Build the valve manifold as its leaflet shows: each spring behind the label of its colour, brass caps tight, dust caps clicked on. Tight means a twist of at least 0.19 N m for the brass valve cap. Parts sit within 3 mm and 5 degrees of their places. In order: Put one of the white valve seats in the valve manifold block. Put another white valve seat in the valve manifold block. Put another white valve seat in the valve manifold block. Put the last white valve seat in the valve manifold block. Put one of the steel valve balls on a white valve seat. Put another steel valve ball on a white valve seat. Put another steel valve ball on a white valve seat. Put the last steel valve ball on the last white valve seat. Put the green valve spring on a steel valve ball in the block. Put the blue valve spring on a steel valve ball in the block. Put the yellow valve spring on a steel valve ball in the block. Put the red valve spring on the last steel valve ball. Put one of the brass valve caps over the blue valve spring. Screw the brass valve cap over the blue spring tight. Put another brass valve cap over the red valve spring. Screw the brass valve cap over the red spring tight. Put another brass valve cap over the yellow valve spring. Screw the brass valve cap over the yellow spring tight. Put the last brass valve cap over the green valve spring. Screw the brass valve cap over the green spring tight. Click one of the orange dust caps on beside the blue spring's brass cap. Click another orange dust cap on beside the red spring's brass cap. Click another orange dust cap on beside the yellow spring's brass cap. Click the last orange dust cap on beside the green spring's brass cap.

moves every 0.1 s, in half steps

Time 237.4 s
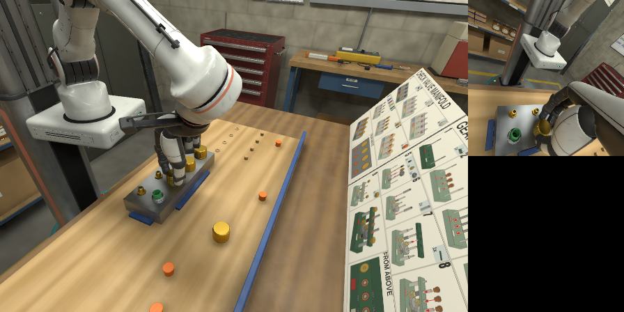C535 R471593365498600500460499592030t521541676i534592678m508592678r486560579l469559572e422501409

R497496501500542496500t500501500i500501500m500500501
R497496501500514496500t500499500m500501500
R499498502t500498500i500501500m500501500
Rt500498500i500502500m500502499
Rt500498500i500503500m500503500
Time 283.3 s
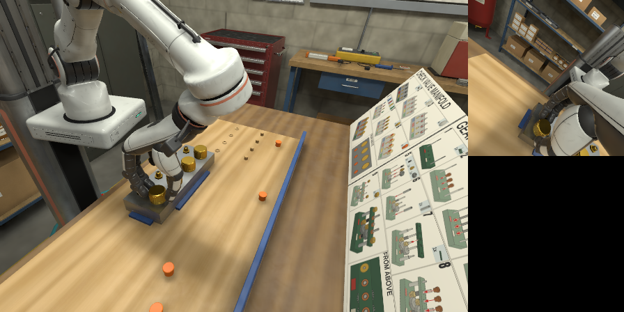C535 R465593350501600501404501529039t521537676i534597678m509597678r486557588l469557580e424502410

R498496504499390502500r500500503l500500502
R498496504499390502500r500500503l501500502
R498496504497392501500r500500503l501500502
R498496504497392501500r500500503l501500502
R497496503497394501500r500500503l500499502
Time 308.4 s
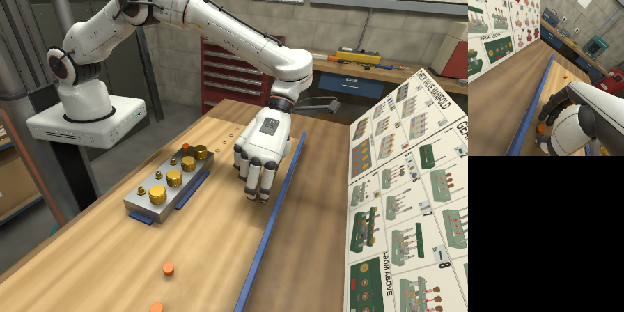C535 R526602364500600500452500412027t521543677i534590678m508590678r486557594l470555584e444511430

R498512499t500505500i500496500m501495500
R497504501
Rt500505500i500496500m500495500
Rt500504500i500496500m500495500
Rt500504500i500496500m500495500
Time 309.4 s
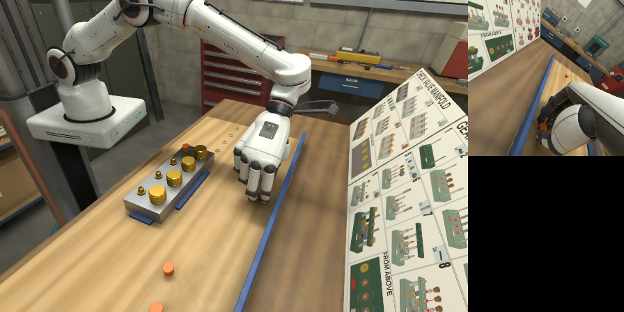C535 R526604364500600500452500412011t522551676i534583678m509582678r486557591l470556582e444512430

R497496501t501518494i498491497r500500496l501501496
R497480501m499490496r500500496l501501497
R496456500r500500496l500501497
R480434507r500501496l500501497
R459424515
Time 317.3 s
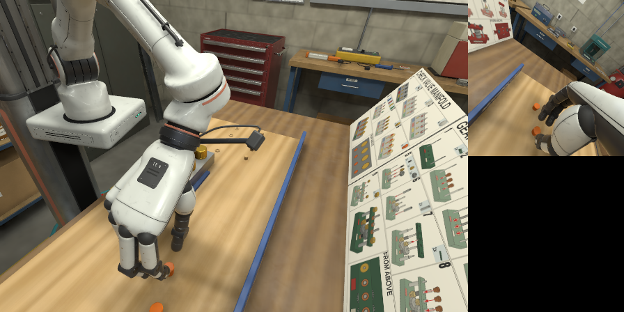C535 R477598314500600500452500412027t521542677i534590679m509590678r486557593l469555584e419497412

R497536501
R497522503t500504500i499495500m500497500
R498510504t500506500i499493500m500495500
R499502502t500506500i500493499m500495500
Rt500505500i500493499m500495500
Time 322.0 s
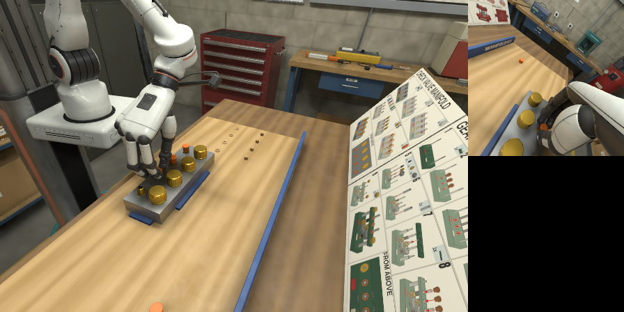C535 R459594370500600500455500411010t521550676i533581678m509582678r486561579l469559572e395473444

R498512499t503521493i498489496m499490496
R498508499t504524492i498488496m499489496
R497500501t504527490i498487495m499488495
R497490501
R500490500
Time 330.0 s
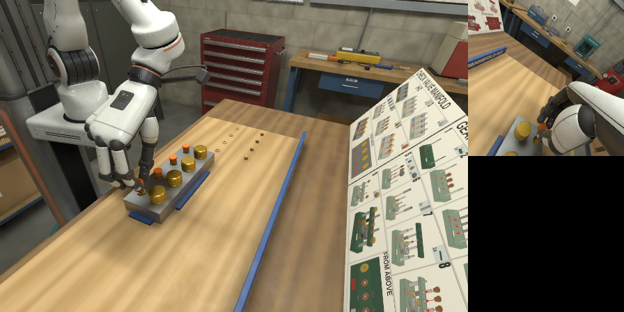C535 R454586353500600498455498411009t521552676i535582678m509583678r485561579l469560572e393473441

R490506522
R497502507
hold
hold
hold
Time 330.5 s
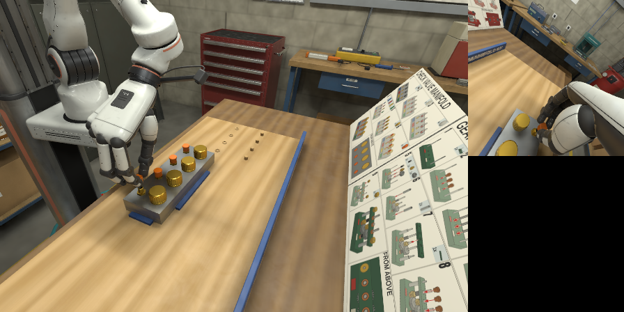C535 R453587356499600500454499411009t521552676i535582678m509583678r485561579l469560572e392473442

hold
hold
R500500500
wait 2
Rt504524491i496486495m499487494
hold
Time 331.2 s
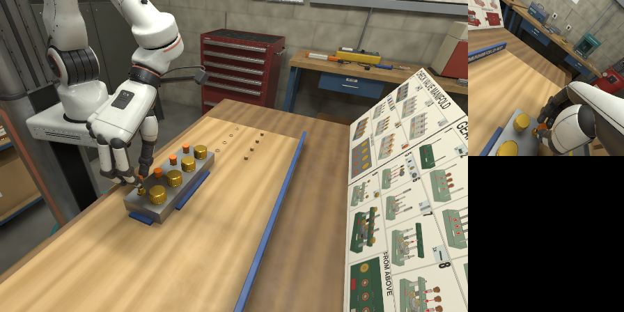C535 R453587355499600500454500411009t521552676i534582678m509583678r485561579l469560572e392473442

R497504501
R497514501
R497520501
R497520501501500498500
R499520502
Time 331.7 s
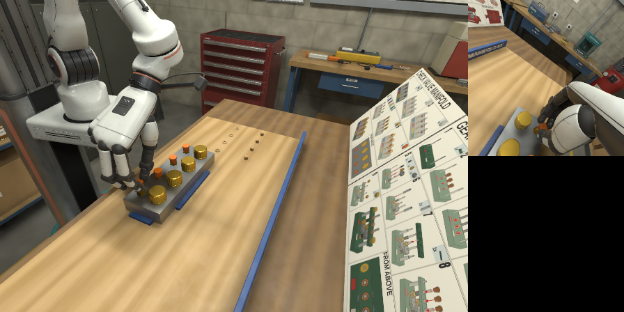C535 R453591356500600500454500411009t521552676i534583678m508582678r485561579l469560572e393473441

R500518500
R497518501
R497514501
R497514501
hold
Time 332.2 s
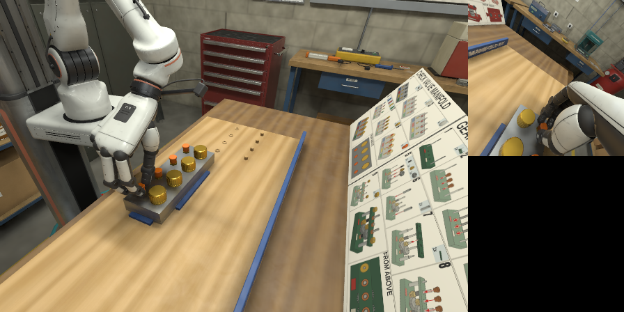C535 R453594355500600500455500411009t521552676i533582678m508582677r485561579l469560572e395474440

R497506501
R497496501
R497492501
R497492501
hold
hold
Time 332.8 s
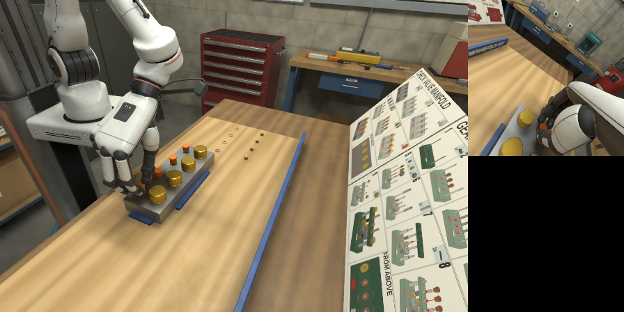C535 R453594355500600500455500411009t521552676i534582678m508582678r485561579l469560572e394474440

R497496501500498500500t502513496i499493497m500494497
R497498501500496500500t499500500i500499500m500499500
Rt500499500i500501500m500501500
R497498501500498500500t500499500i499502500m500502500
Rt500499500i499502500m500502500
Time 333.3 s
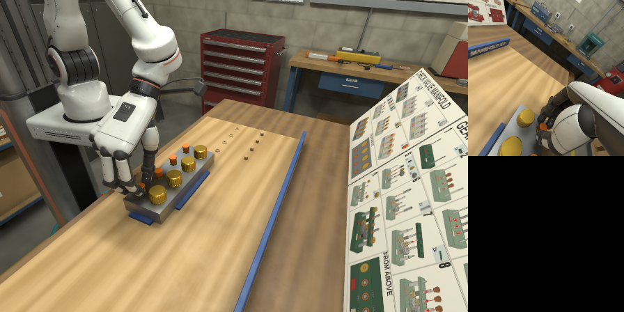C535 R453594355500600500456500410014t521549677i534584678m508583678r485561579l469560572e394474441

Rt500498500i500503500m500503500
Rt500494500i500506500m500506500r500498505l501497503
Rt500494500i500506500m501505500l500498504
Rt500496500i500503500r500497510l501497508
R500496500r500499506l501499505
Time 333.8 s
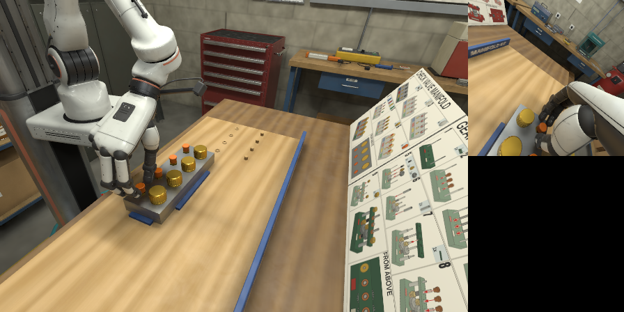C535 R453594356500600500457500410026t521543677i533591678m509589678r485559585l469557577e394474441

R500482500i500499500m500501500r500500505
R499464502r500500503l501500502
R497442501r500499504l500500502
R497426501r500500503l500500502
R500420500r500499502l500500503
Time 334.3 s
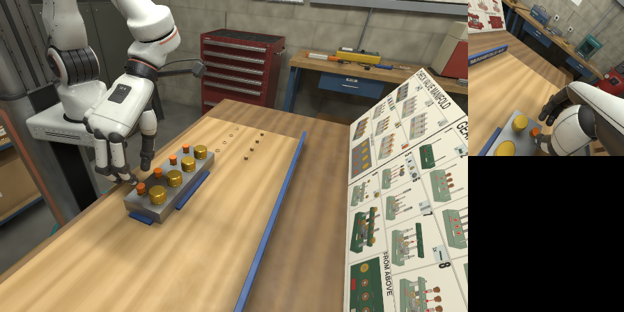C535 R453582356500600500457500410026t521543677i533590678m509590678r486557593l469556582e389472444

R500424500l501500502
R500442500
R499460502l501499501
R499482502
hold
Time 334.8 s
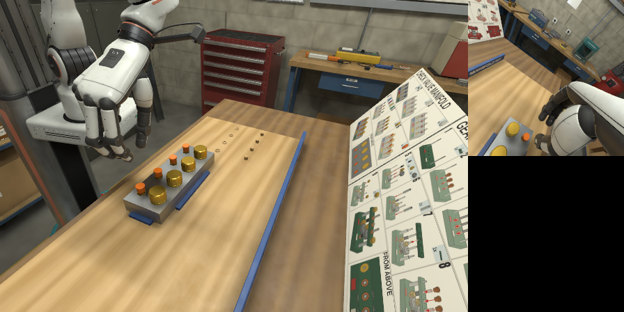C535 R453569356500600500457500410026t521543677i533590678m509590678r486557594l470555585e385471448

hold
hold
hold
hold
hold
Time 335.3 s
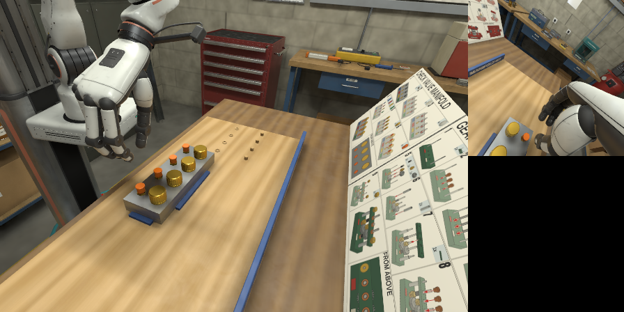C535 R453569356500600501457500410026t521543677i533590678m509590678r486557594l470555585e385471448

hold
hold
hold
hold
hold
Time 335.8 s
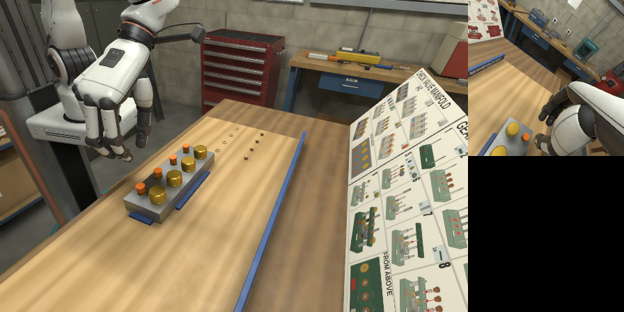C535 R453569356500600501457500410026t521543677i533590678m509590678r486557594l470555585e385471448

done
